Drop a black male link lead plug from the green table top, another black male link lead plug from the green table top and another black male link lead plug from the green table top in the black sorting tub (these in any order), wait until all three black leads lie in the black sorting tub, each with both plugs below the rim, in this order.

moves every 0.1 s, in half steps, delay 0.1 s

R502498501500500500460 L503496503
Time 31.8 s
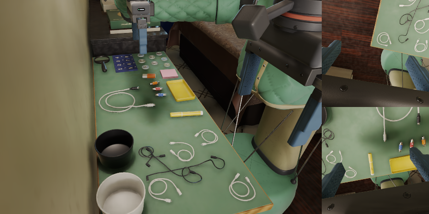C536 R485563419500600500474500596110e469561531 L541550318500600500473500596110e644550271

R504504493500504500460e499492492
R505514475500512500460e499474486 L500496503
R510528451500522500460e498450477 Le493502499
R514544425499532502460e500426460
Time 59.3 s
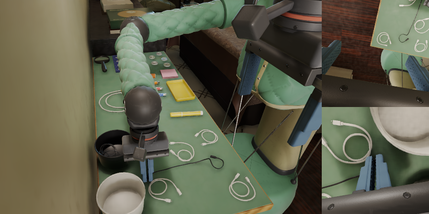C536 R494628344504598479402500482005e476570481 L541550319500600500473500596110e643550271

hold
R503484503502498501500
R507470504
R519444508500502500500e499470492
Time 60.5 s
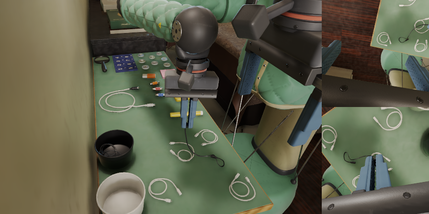C536 R520584354499599484400500503005e476545481 L541550319500600500473500596110e643550271

R553384524507532498500
R524382518507532498500
R495388512507532498500
R468398507507532498500
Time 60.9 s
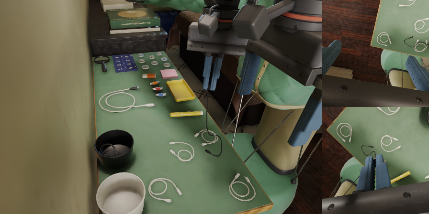C536 R528558359497599490404500529005e480525478 L541550319500600500473500596110e643550271

R447412507507532498500e514448499
R430438509507530498500e508466506
R417462508505530497500e502484507
R401480508505528497500
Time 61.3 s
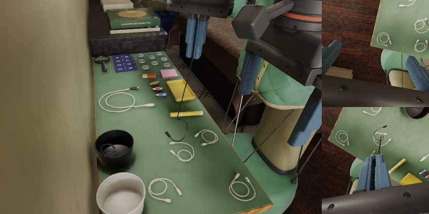C536 R513544360498600496413500550005e481517481 L541550319500600500473500596110e643550271

R390490509504526498500
R387498509504524498500
R390500509503520500500e499502502
R399498508503516500500e507474504
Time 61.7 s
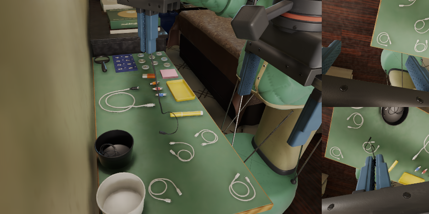C536 R492544361500600499423500564005e480517484 L541550319500600500473500596110e643550271

R413496507500514500500e508474499 L503496503
R428494507500510500500e505492494
R441496508
R454498505
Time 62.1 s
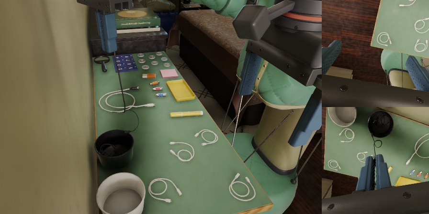C536 R474543362500600500429500570005e481513486 L542550318500600500473500596110e643550271

R468500504
R482496503
hold
R500496503
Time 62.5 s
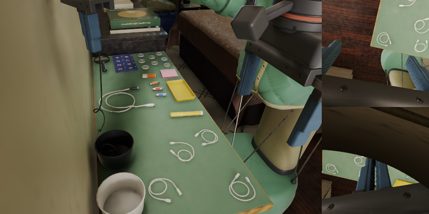C536 R467544362500600501429500570005e481513486 L541550318500600500473500596110e643550271

hold
hold
hold
hold
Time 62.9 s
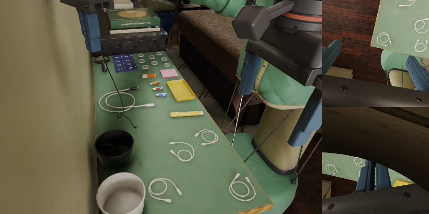C536 R467544362500600501429500570005e481514486 L541550318500600500473500596110e643550271

R503496503
hold
hold
hold
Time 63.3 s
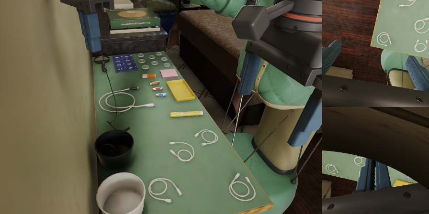C536 R467544362500600500429500570005e481514486 L541550318500600500473500596110e643550271

hold
hold
hold
hold
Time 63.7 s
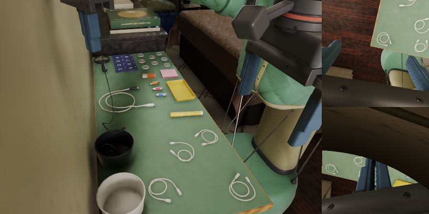C536 R467544362500600500429500570005e481514486 L541550318500600500473500596110e643550271

hold
hold
hold
hold
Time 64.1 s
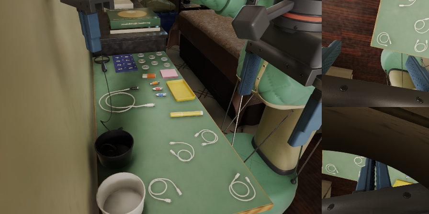C536 R467544362500600500429500570005e481514486 L541550318500600500473500596110e643550271

hold
hold
hold
hold
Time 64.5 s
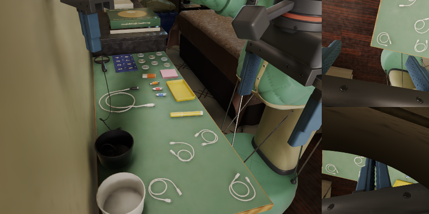C536 R467544362500600500429500570005e481514486 L541550318500600500473500596110e643550271

hold
hold
hold
hold
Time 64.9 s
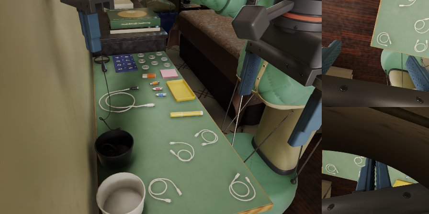C536 R467544362500600500429500570005e481514486 L541550318500600500473500596110e643550271

R503516503
R503538503
R505566504
R505582504e488544495
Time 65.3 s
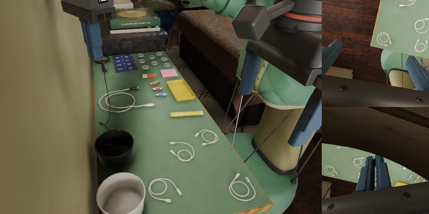C536 R468549362500600500429500570005e480516486 L541550318500600500473500596110e643550271

R506594502
R507594504
R507596504
R506594502499502502500e490558494
